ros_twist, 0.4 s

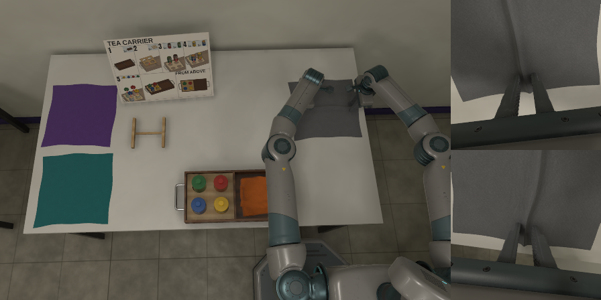R 812 -144 13, 0 0 -100, 100 2 0, 23. L 803 96 13, 0 0 -100, -100 -3 0, 22. Base. Camera 141 436 1417, 32 0 -95, -1 -100 0

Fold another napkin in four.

right_twist: {linear: {x: 0.000, y: 0.000, z: 0.000}, angular: {x: 0.00, y: 0.00, z: 0.00}}
right_gripper: {position: 0.017}
left_twist: {linear: {x: 0.000, y: -0.002, z: 0.000}, angular: {x: 0.00, y: 0.00, z: 0.00}}
left_gripper: {position: 0.017}
cmd_vel: {linear: {x: 0.000, y: 0.000}, angular: {z: 0.000}}
